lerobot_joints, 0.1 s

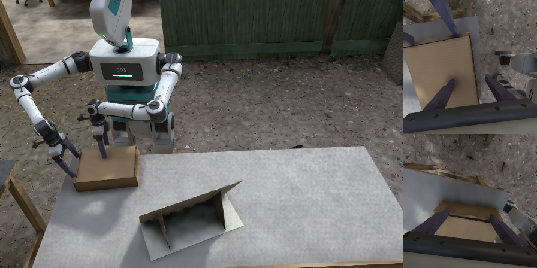R joints 84 52 -98 96 -81 69 119, 462 -218 881, -5 26 -96, -98 -20 0, 122. L joints 76 -4 -92 94 -109 92 19, 349 -95 886, 9 2 -100, -98 -20 -9, 92. Torso joints 399. Base. Camera 1496 523 2045, -74 -8 -66, -8 100 -2
{"right_j1.pos": 83.6, "right_j2.pos": 52.4, "right_j3.pos": -98.4, "right_j4.pos": 95.7, "right_j5.pos": -81.5, "right_j6.pos": 69.1, "right_j7.pos": 118.7, "right_grip.pos": 96, "left_j1.pos": 75.5, "left_j2.pos": -3.9, "left_j3.pos": -91.6, "left_j4.pos": 93.6, "left_j5.pos": -109.2, "left_j6.pos": 91.9, "left_j7.pos": 18.9, "left_grip.pos": 72, "t1.pos": 399.4, "forward.pos": 0.0, "left.pos": 0.0, "turn_left.pos": 0.0}

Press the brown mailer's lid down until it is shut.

{"right_j1.pos": 83.1, "right_j2.pos": 52.2, "right_j3.pos": -98.9, "right_j4.pos": 95.6, "right_j5.pos": -82.4, "right_j6.pos": 68.4, "right_j7.pos": 118.7, "right_grip.pos": 96, "left_j1.pos": 75.1, "left_j2.pos": -4.0, "left_j3.pos": -91.9, "left_j4.pos": 93.0, "left_j5.pos": -109.4, "left_j6.pos": 91.6, "left_j7.pos": 18.6, "left_grip.pos": 72, "t1.pos": 398.8, "forward.pos": 0.0, "left.pos": 0.0, "turn_left.pos": 0.0}
